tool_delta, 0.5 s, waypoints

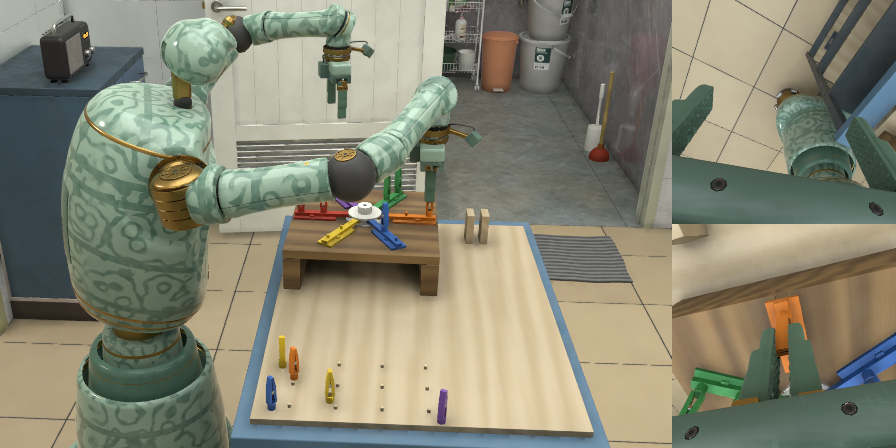R 200 698 1547, 1 100 0, -9 0 -100, 9. L 5 647 1973, -1 100 0, 21 0 -98, 110. Base. Camera 864, 0 44 90, 100 -1 0

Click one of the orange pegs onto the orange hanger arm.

R501500503500499500491 L501500501500500500500 B500500500
